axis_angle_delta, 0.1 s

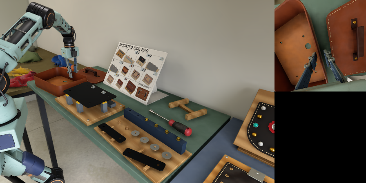R 342 551 56, 0 0 -100, 87 49 0, 30. Base. Camera 276 -727 477, 36 84 -41, 92 -39 2

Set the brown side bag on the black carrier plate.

position: 0.0 0.0 0.0; gripper: 0.0
base: 0.0 0.0 0.0
